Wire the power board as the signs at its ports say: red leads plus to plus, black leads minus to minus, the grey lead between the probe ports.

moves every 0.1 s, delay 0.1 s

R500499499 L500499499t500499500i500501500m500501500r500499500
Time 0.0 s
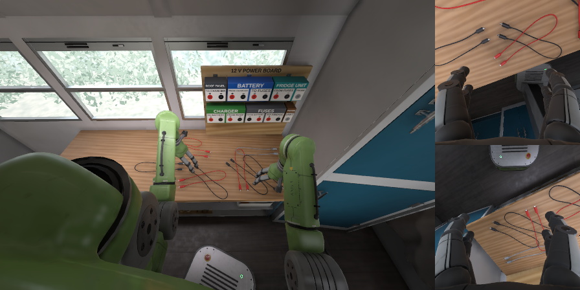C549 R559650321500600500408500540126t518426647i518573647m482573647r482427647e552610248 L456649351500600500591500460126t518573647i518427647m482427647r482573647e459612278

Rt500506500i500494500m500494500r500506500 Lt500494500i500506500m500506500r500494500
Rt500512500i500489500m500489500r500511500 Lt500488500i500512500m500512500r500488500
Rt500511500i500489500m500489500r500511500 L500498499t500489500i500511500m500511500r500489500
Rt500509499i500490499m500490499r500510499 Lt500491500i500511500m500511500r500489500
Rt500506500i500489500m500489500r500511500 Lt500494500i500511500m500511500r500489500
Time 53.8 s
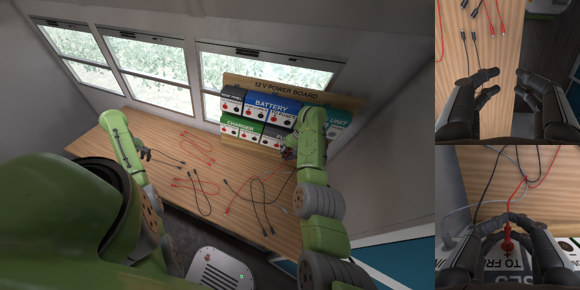C550 R588652362502600504407500538000t518497646i518506648m482511645r482489645e567602286 L409649351500600500462500408026t518521647i518479647m482479647r482521647e445613288

R503499503
R502496501
R501494500
R501495501
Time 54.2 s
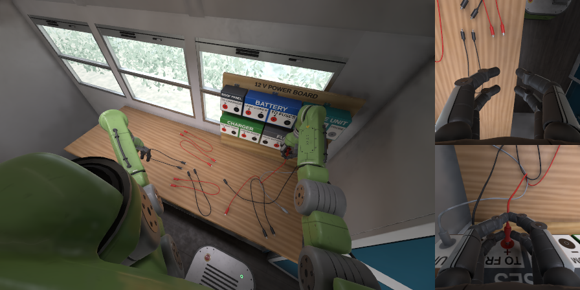C549 R589651364501600504407500538000t518497646i518506648m482511645r482489645e568601288 L409649351500600500462500408026t518521647i518479647m482479647r482521647e445613288

R502497501
R502498502
R503498503
R504498505
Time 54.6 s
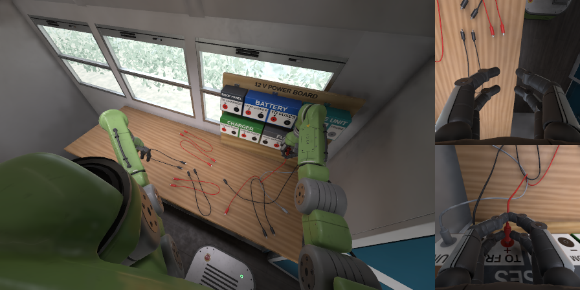C549 R589651364501600503407500538000t518497646i518506648m482510645r482489646e568600289 L409649352500600500462500408026t518521647i518479647m482479647r482521647e445613288

R505497507
R505498509502500499500
R506498510
R504502508t500539467
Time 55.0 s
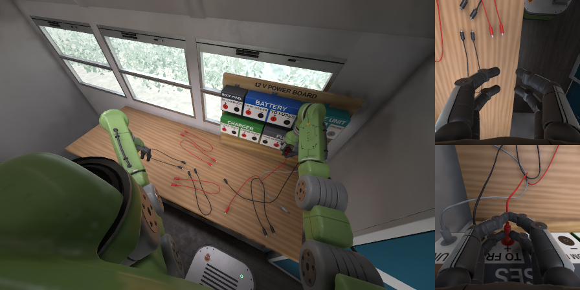C549 R590651367502600504408500538000t519497646i518506648m482508645r482491645e569599292 L410649352500600501462500408026t518521647i518479647m482479647r482521647e446613290

R504502507
R503503505
R502503503m500452455
R502504502
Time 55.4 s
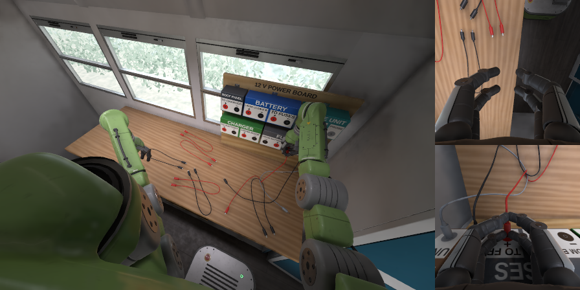C549 R590650368502600505408500538000t518497646i518506648m482508645r482490646e569599292 L410649352500600500462500408026t518521647i518479647m482479647r482521647e446613290

R502504501499500500500
Rt500534472i500451453m500456463r500547460
Rt500529478i500456463m500461471r500541469
Rt500523484i500463472m500468479r500534478
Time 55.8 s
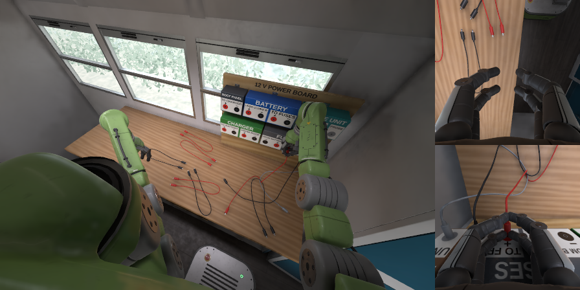C549 R590650368502600505408500538000t518497646i518506648m482508645r482491646e569599292 L410649352500600500462500408026t518521647i518479647m482479647r482521647e446613290

Rt500517489i500471481m500476486r500527485
Rt500513491i500477485m500480490r500522489
R501504500t500506495i500486491m500487494r500515493
R501503499t500492499i500504498m500500499r500501498
R500503499t500482501i500517501m500510502r500491501
R500502498t500483501i500519502m500512502r500489501
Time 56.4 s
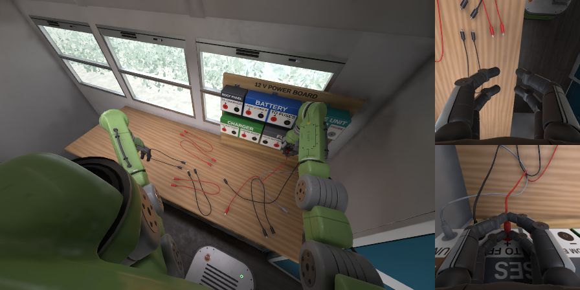C549 R590650367502600505408500538000t518491645i518507645m482509645r482491645e569599291 L409649352500600500462500408026t518521647i518479647m482479647r482521647e445613289

R499502496t500490501i500514502m500511502r500489502
R498502494t500498500i500505500m500505500r500496500
R498501494t500501500i500500499m500501500r500499500
R499499495r500501500
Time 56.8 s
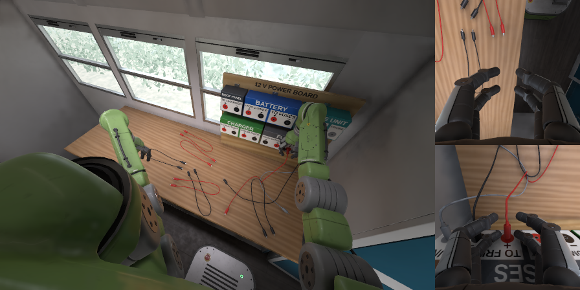C550 R589651365502600504408500538029t518477646i518523647m482520647r482480646e568601288 L409650352500600500462500408026t518521647i518479647m482479647r482521647e445612288

Rt500502500i500498500
hold
hold
Rt500501501i500499500
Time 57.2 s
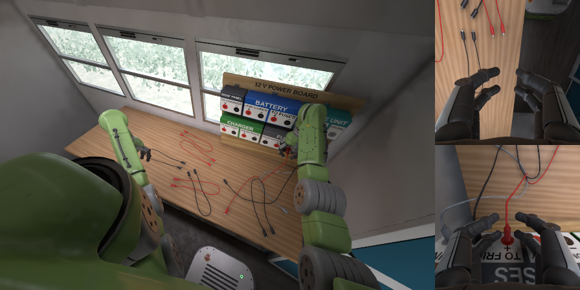C550 R589650364502600504408500538025t518479646i518521647m482519647r482481646e568601288 L409649351500600500462500408026t518521647i518479647m482479647r482521647e445613288

Ri500498500m500499500r500501500
R499501494t500501500i500495499m500495499r500505499
R496502490500501500500t500509497i500484495m500484495r500515495
R495503487501502500500t500504499i500495499m500496499r500504499
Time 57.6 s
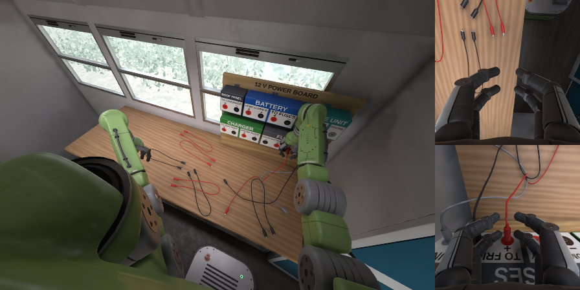C550 R588651363502600504408500538020t518481646i518517646m482516646r482484646e567602286 L409650351500600500462500408026t518521647i518479647m482479647r482521647e445612287

R495503488501502500500t500499501i500504501m500505501r500495501
R497503491m500508502r500493502
Rm500505502
R501500499r500498501
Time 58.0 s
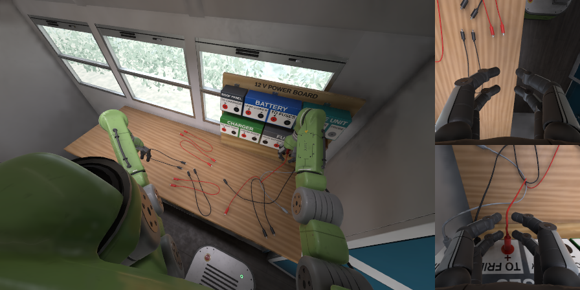C549 R587652360502600505408500540019t518482647i518517646m482518646r482482646e566605283 L409649351500600500462500408026t518521647i518479647m482479647r482521647e445613288

Rt500503500i500498500m500497500r500502500
Rt500505500i500496500m500494499r500505500
Rt500505500i500496500m500494499r500505500
Rt500505500i500496500m500495500r500505500
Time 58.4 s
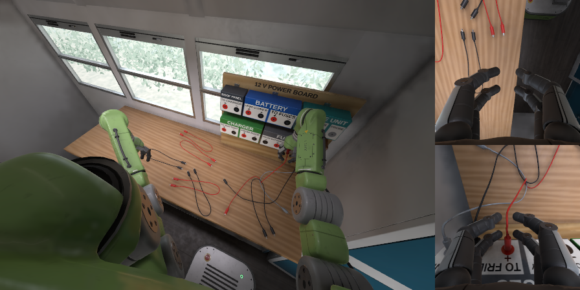C550 R587652360502600505408500540014t518486647i518515646m482515647r482484647e566605283 L409650351500600500462500408026t518521647i518479647m482479647r482521647e445612288

Rt500505500i500496500m500495500r500505500
Rt500505500i500496500m500496500r500505500
Rt500505500i500496500m500495500r500505500
Rt500505500i500495500m500495500r500505500
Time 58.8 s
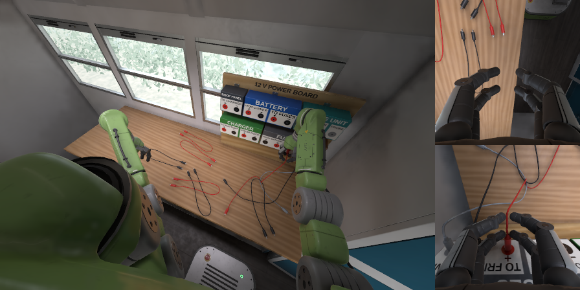C550 R587652360502600505408500540003t518492647i518511646m482510647r482490647e566605283 L409649351500600500462500408026t518521647i518479647m482479647r482521647e445613288

Rt500505500i500495500m500500499r500501500
Rt500505500i500495500m500500499
Rt500505500i500494500
Rt500505499i500493499
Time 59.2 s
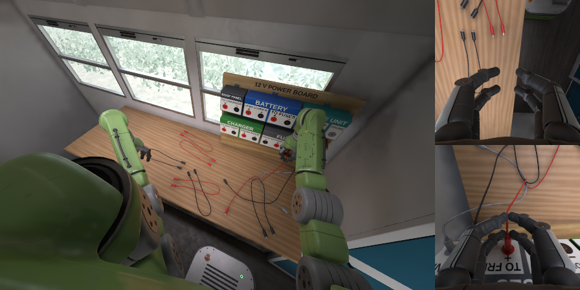C550 R587652360502600505408500540000t518496648i518508648m482510647r482490647e566605283 L409649351500600500462500408026t518521647i518479647m482479647r482521647e445613288

Rt500504498r500503499
Rt500515492i500480489m500483492r500519491
Rt500529481i500461472m500464477r500538475
Rt500540467i500448450m500451456r500550454
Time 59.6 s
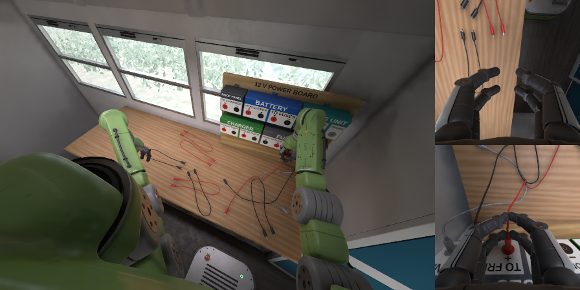C550 R587652360502600505408500540000t518498647i518507648m482509646r482492646e566605283 L409649351500600500462500408026t518521647i518479647m482479647r482521647e445612288

Rt500541464i500447445m500449451r500552449
hold
Rr500551450
Rt500539466
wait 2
R501498501
R502497502
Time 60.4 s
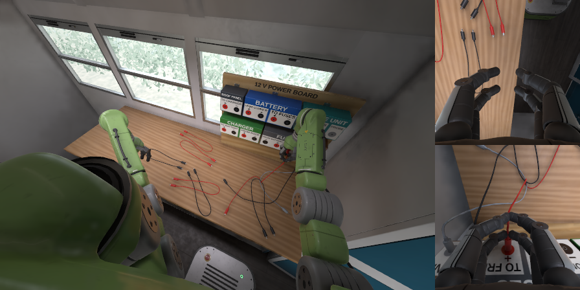C550 R587652360502600505408500540000t518499646i518507648m482508646r482493646e566605284 L409649351500600500462500408026t518521647i518479647m482479647r482521647e445613288

hold
Rm500449452
hold
hold
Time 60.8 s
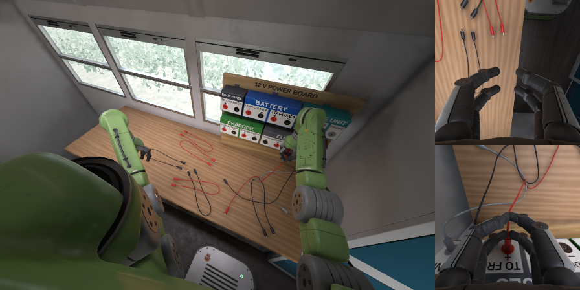C549 R587652360502600504408500540000t518499646i518507648m482508646r482493646e567605285 L409649352500600500462500408026t518521647i518479647m482479647r482521647e445613288

R502499501
hold
hold
hold
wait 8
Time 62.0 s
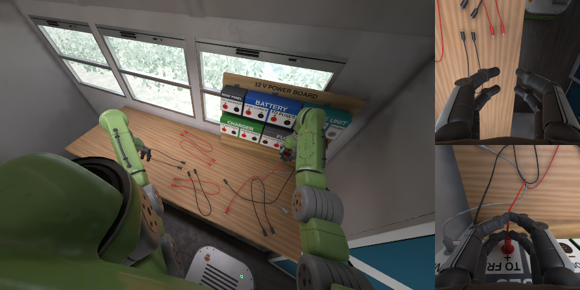C549 R587652360502600504408500540000t518499646i518507648m482508646r482493646e567605285 L409649352500600500462500408026t518521647i518479647m482479647r482521647e445613288

hold
R503498504
R505497508
R506497509
R506496510
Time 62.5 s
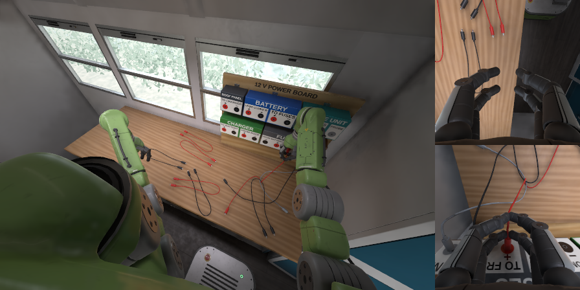C549 R587652362502600504409500540000t518499646i518507648m482508646r482493646e567604287 L409649352500600500462500408026t518521647i518479647m482479647r482521647e445613289

R507497512
R507497512
R507497513
hold
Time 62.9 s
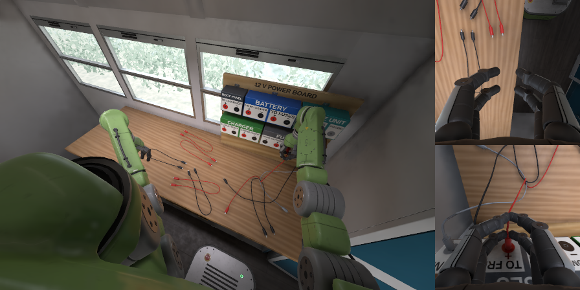C549 R588652364501600503409500541000t518499646i518507648m482508646r482492646e568603290 L410649353500600501462501408026t518521647i518479647m482479647r482521647e446613291

hold
hold
R506497512
R504497509
R503497505t500539467i500447446m500450453r500551451
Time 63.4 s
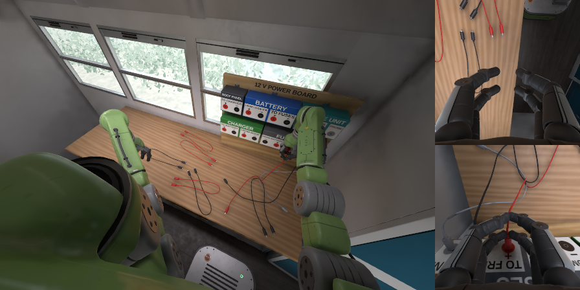C549 R588652363502600504409500541000t518499646i518507648m482508646r482492646e568603289 L410649353500600501462501408026t518521647i518479647m482479647r482521647e446613291

R502497503t500528478i500457464m500460469r500541467
R501497502t500502495i500485489m500487492r500514491
Rt500483500i500511498m500510500r500490499
Rt500482501i500515500m500514501r500487500
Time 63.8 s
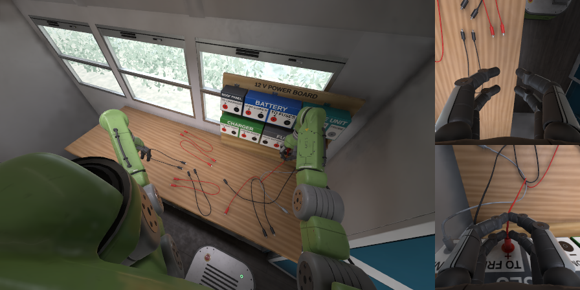C549 R587652362502600505408500540004t518489645i518509644m482512645r482488645e567604285 L409649352500600500462500408026t518521647i518479647m482479647r482521647e445613289

Rt500486502m500515502r500486501
Rm500509501r500490501
Rm500502500r500497500
Rm500499500r500501500
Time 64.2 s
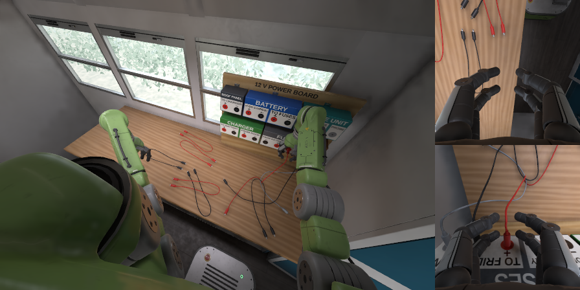C550 R587651361502600505408500540026t518479647i518521646m482523646r482476646e567604285 L409650351500600500462500408026t518521647i518479647m482479647r482521647e445612287

hold
hold
R498494494
R495487487500499500500
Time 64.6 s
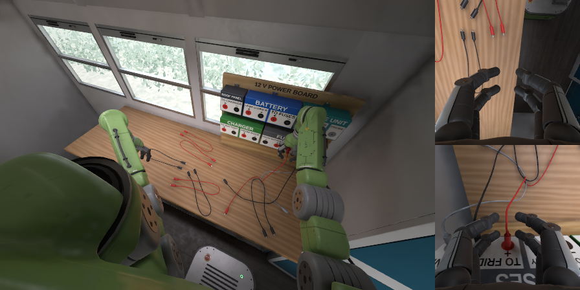C550 R587650360502600505408500540026t518479647i518521646m482521646r482478646e566604284 L409650351500600500462500408026t518521647i518479647m482479647r482521647e445612288

R490484475500493500500
R485486464499486500500
R481492457499476499500
R478498457499468498500
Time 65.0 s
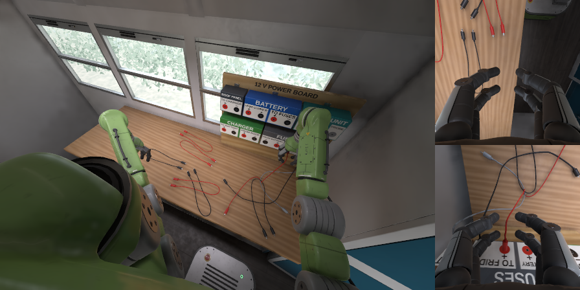C550 R581645348502600506402501522026t518479647i518521646m482521646r482478646e563606273 L409649351500600500462500408026t518521647i518479647m482479647r482521647e445612288

R476505462499463498500
R474509470498462498500
R473512476498463498500
R472513481498463498500
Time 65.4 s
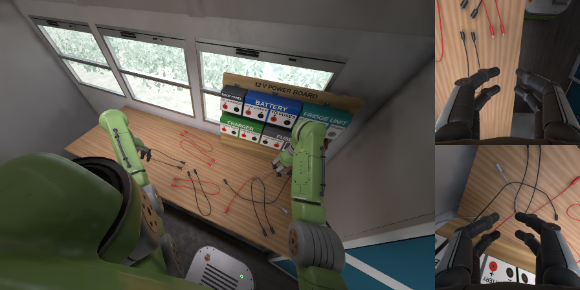C549 R571648336503600506405505470026t518479647i518521646m482521646r482478646e557610260 L409649352500600500462500408026t518521647i518479647m482479647r482521647e445613288

R472514484499463498500e489503481
R473514486499463498500e490501482 Le500501500
R473513487499463498500e491506485
R473514488499464498500e492510488
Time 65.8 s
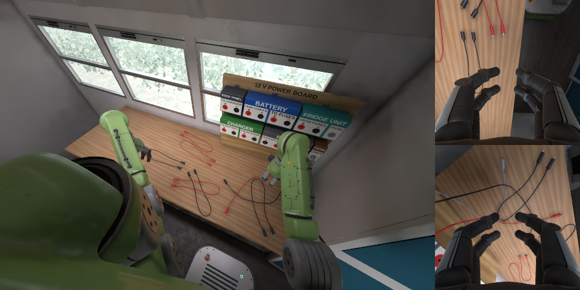C549 R558655330503600506439507421026t518479647i518521646m482521646r482478646e552612252 L409650352500600500462500408026t518521647i518479647m482479647r482521647e445613288

R474514489499464498500
R474514489499463498500
R473514489499463498500
R473514488499464497500e494510489 Le500499500
